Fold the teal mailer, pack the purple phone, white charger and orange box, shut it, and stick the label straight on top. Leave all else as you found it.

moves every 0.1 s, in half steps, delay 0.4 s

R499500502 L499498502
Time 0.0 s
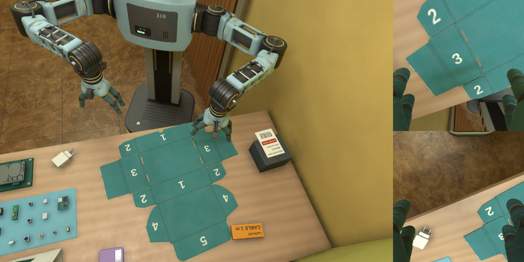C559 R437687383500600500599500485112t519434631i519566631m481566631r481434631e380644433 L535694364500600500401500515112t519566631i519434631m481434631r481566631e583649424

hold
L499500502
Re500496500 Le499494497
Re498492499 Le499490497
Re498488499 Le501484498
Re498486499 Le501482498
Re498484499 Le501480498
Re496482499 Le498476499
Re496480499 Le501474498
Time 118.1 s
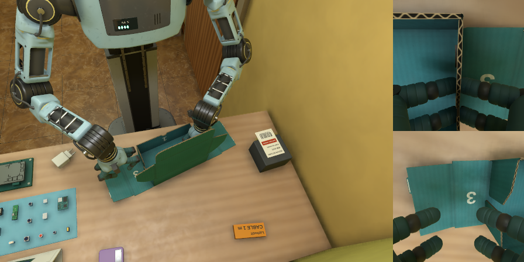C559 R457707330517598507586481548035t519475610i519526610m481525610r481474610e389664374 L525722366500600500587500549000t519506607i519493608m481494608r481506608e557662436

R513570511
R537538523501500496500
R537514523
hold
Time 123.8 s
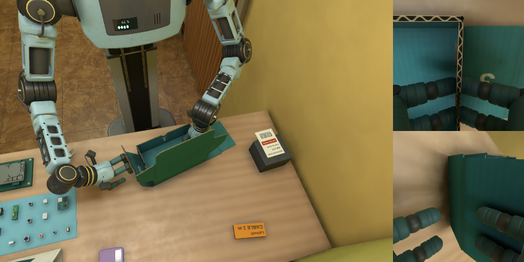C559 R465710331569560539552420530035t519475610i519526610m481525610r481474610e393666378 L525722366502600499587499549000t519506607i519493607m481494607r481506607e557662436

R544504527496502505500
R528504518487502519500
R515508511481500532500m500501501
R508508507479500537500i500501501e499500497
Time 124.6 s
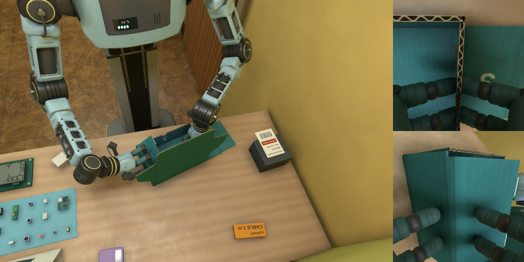C559 R480711340569561539553421530034t519475610i519525609m481525609r481474610e400669381 L525722366502600499587499549000t519506607i519493607m481494607r481506607e557662436

R503514503476500540500m500501501
R503514503478500541500
R501516503478500541500i500501501m500501501
R501518503477500539500
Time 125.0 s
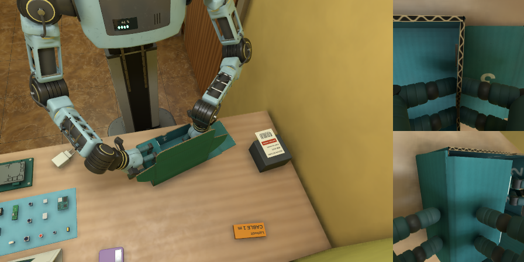C559 R481713340553580530569439539035t519475610i519525610m481525610r481474610e400669380 L526722366502600499587499549000t519506607i519493607m481494607r481506607e557662436

R500520500477500539500i500501501
R500522500477500539500
R500526500479500537500
R498532499480500534500
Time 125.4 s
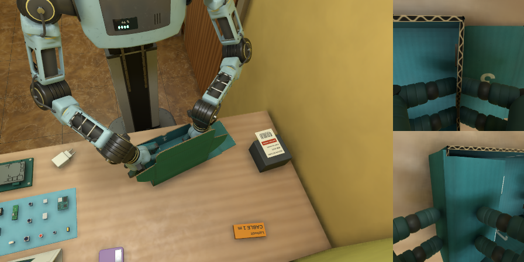C559 R481715340532593518581463546035t519475610i519526610m481526610r481474610e402668377 L526722366502600499587499549000t519506607i519493607m481494607r481506607e557662436

R497536501485500527500
R494536498490500518500
R494528498494500511500m500500499
R496516499
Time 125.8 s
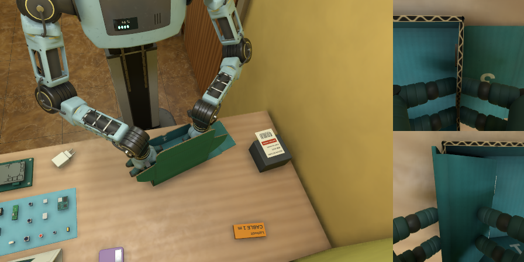C559 R480720340511599506586488549035t519475610i519526611m481526611r481474610e407668374 L526722366502600499587499549000t519506607i519493607m481494607r481506607e557662436

hold
R497502501i500499499
hold
hold
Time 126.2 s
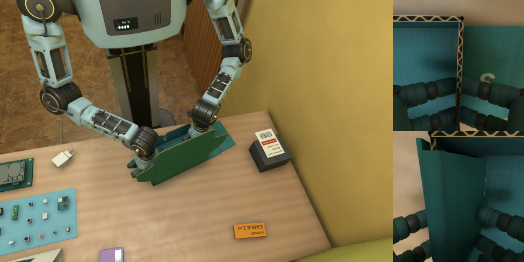C559 R479725339500600500587500549036t519475610i519526611m481526610r481474610e411668373 L526722366502600498587499549000t519506607i519493607m481494607r481506607e557662436

R497502501494500498500t500502499m500501500r500501499
R498502499489500496500t500504499m500500501r500504499
R498502499479500493500t500505499m500500501
R497502497473500491500t500505500m500499500r500505500
R492500497470502490500m500500499r500505500
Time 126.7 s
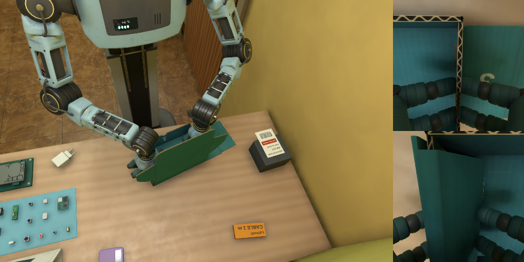C559 R479726339500600500587500549035t519475610i519526610m481525610r481474610e411668374 L526722366502600499587499549000t519506607i519493607m481494607r481506607e557662436

R493498496468502489500t500499500m500501500r500505500
R493496496468502489500m500501500r500505500
R493496496468502489500r500505500
R492494493468502489500t500503499i500496499m500496499r500503498
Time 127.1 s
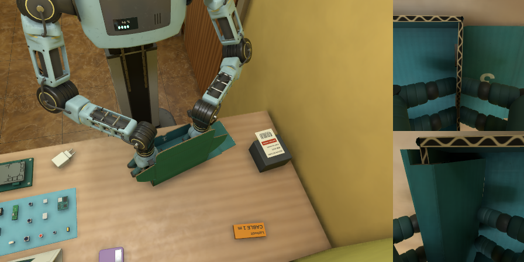C559 R479726339503599488587503549030t519480609i519526610m481525610r481479609e408668375 L526722366502600498587499549000t519506607i519493607m481494607r481506607e557662436

R493494496468502489500t500509495i500487493m500487493r500510492e470502526
R495496496475500492500t500513491i500480487m500480487r500516486
R498496499483500494500t500511492i500479485m500482487r500516486
R499498502489500496500i500482488m500488492
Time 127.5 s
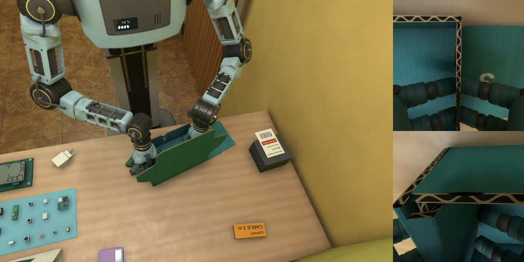C559 R478725337509595470588507547031t519478609i519526610m481526610r481484610e402669379 L526722366501600499587499549000t519506607i519493607m481494607r481506607e557662436

R503498505491500497500t500505494i500492496m500493497r500512490
Rt500504495i500499501m500497500r500510491
Ri500500502r500511491
hold
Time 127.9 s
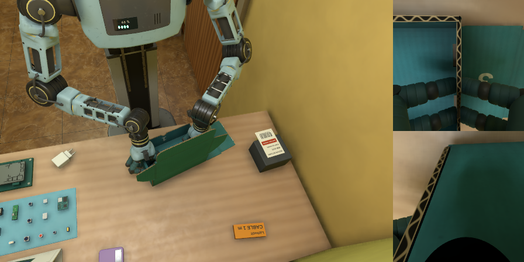C559 R477724336513590457589509545007t519488606i519512602m481511602r481490605e398669382 L525722366502600499587499549000t519506607i519493607m481494607r481506607e557662436

Rr500511490
Rt500504494i500498500m500496497
hold
R501502503t500502496i500502502m500499500r500507493
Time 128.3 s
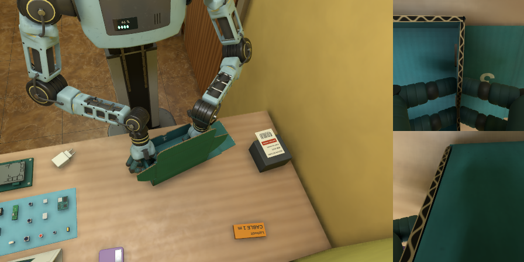C559 R478724336513588455589509544005t519489605i519511603m481511604r481491605e398669383 L525722366501600498587499549000t519506607i519493607m481494607r481506607e557662437

R501508503t500500498i500506504m500503502r500504496
R501512503t500498499i500508505m500505503r500502497
R501516503t500498499i500507504m500506503r500500498
R501518503t500503500i500496497m500498499r500506499
R501522503t500504500i500494497m500497499r500505500
R499522502t500503501i500495497m500497499r500505500
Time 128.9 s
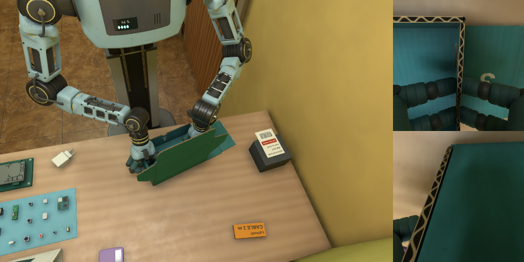C559 R478725336513588455589509544008t519489606i519513606m481512605r481491606e397669383 L526722366502600498587499549000t519506607i519493607m481494607r481506607e557662437

Ri500499500m500500501
R501500498500500500500r500504499 L500500500
hold
R501498498
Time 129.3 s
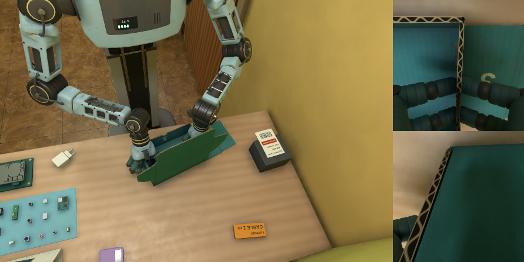C559 R478726336513588455589509544009t519489606i519514606m481514606r481490606e398669383 L526722367502600498587499549000t519506607i519493607m481494607r481506607e557662436

Rt500503499i500499500m500498499r500505498
hold
R499504502497498497500 L498500499t500492494i500514489m500513489r500486488
R499512504495496496500t500501500 L499502497t500494496i500510492m500510492r500489491
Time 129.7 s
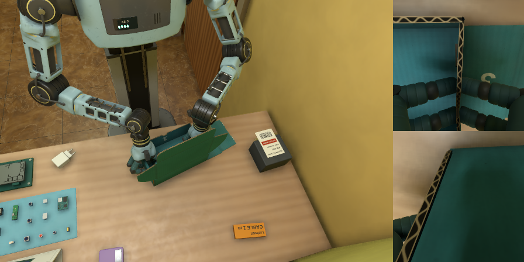C559 R478726336512589457589510544008t519489608i519513606m481514607r481491608e399670383 L526722367502600498587499549000t519506607i519493607m481494607r481506607e557662437

R499520504494496494500m500499500 L497504497498500499500t500495497i500508494m500508494r500492494
Lt500497499i500506496m500506496r500494496
R497520503 L499504497i500505497m500505497r500495497
Lt500498499i500504497m500504497r500495497
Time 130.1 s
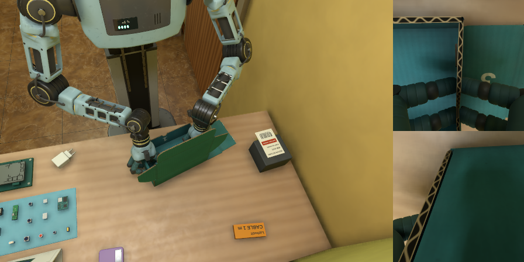C559 R478726336512589456589510544007t519490608i519513607m481514607r481491608e398670383 L526722367502600499587499549000t519506608i519493608m481494607r481506607e557662437

Lt500498499i500504498m500504498r500496498
Lm500504498
Li500503498m500503498r500497498
R497514501493496496500t500504497i500497498m500497498r500507495 L501502498t500499500i500502499m500501499r500499499
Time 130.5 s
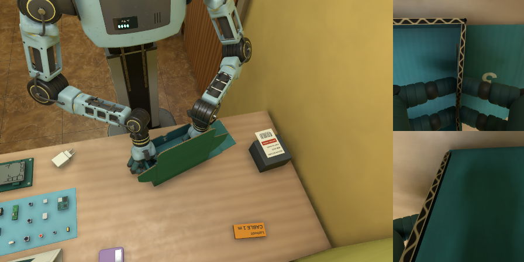C559 R478726336513588455589509544007t519490608i519513607m481513607r481491609e398669383 L525722366502600498587500549000t519506608i519493608m481493607r481507608e557662436

R500508500t500505496i500495497m500494496r500510493 Lt500501500i500499500m500499500r500501500
R500500500493494496500 L501498498t500503500i500498500m500497500r500502500
R502494501 L501496498t500505500i500496500m500496500r500504500
R502492501 L498482499t500512500i500487500m500487501r500513500
Rr500508494 L497466501t500517501i500484501m500484502r500517501
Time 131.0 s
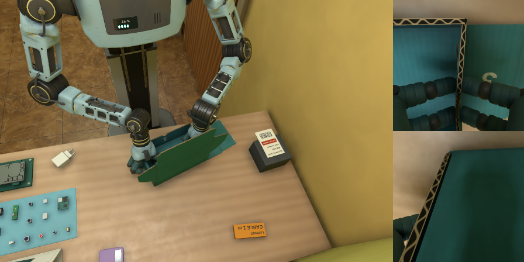C559 R478726336512589456589510544006t519490608i519512606m481512607r481491609e398669383 L525722366502600498587500549000t519507609i519492608m481492607r481508608e557662436

R500496500 L499444502t500513501m500487502r500513502
R497498501499498497500 L501426503i500493501r500507501
L515424511
L531432521
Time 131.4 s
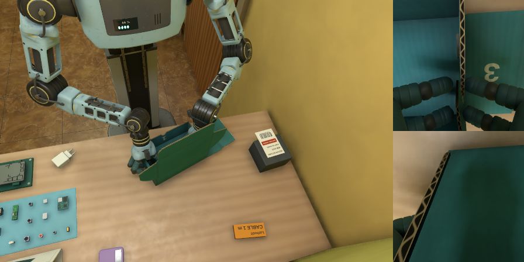C559 R478726336514588455588510546005t519490608i519511606m481513606r481492608e398669383 L526722366502600498587500549010t519513609i519487609m481487608r481513608e557662436

R488498498 L547450524501500504500
R470498494500504500500 L552466520501502509500
R451500484500508500500 L544484502503502516500
R437500475501510498500 L530498480504504525500
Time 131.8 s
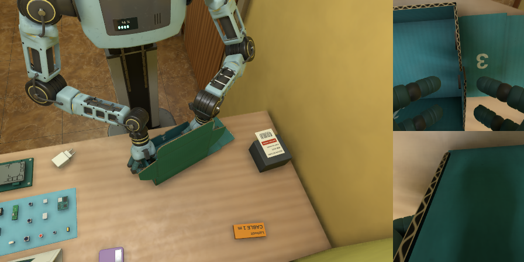C559 R478725336515587454588509547005t519490608i519512606m481513606r481492608e397669383 L527709367502600497587500549035t519525610i519475610m481475610r481525610e559661436

R437500460501512498500 L517508461504506531500
R444500448500514500500 L510512451503506535500
R463500439498514499500 L509512448505506535500
R481498437500512500500 L509512448505504535500
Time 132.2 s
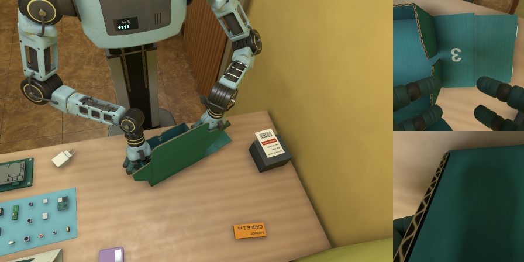C559 R474725335514587454589509545005t519490608i519512606m481513606r481492608e394668383 L534704369497600498587504548035t519525610i519474610m481475610r481525610e565657440

R494494449506510502500 L511512453503504535500
R500488468516506508500 L514514458503504535500
R503484486524502510500 L525522477505500535500
R504480493528500511500 L539530498508496534500
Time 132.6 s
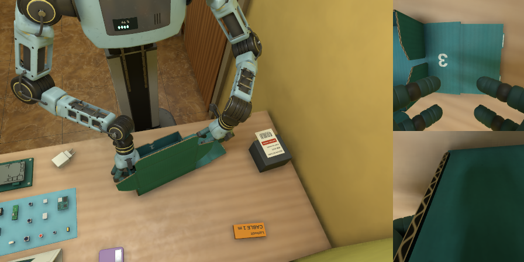C559 R465725326511587453592509537005t519490608i519511606m481513606r481492608e389666381 L536706361475597502587521546035t519525610i519474610m481475610r481525610e564657436

R504480495530500512500 L551538517509494535500
R504480493530500512500 L557542525510492533500
R503480492530500512500 L544544527508494526500
R503482491530500512500 L522546524
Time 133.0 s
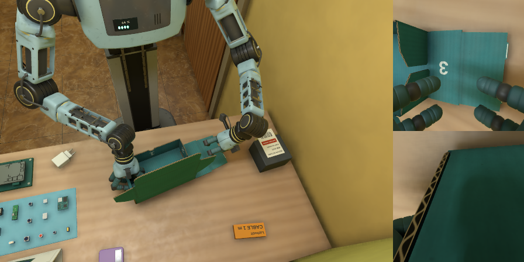C559 R464724320505592461593510535005t519490608i519511606m481513606r481492608e392666376 L539709354455589506581537545035t519525610i519474610m481475610r481525610e562656428

R502486494525500508500 L501548523
R501490496 L491548522
L477538511
L463520496
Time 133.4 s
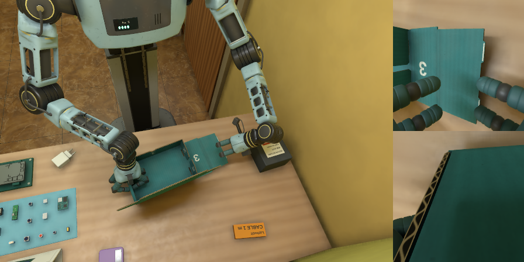C559 R465721319498597477592510537005t519490608i519511606m481513606r481492608e398665371 L547716358439579509571549551035t519525610i519474610m481475610r481525610e562655426

L451508484
L446500480
L457498484
L473498491
